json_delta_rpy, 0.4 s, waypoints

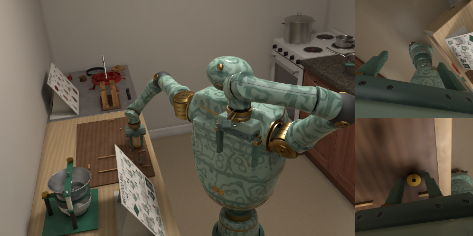R -28 -711 28, 0 0 -100, -82 57 0, 44. L 356 232 545, 7 0 -100, 0 -100 0, 110. Base. Camera 1124 762 1168, -63 -62 -47, -68 73 -6

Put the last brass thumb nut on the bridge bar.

{"right": {"position": {"x": -0.4, "y": 0.4, "z": -3.4}, "rotation": {"roll": 0.1, "pitch": 0.0, "yaw": 0.1}, "grip": 0.00}, "left": {"position": {"x": 0.1, "y": 0.1, "z": 0.0}}}
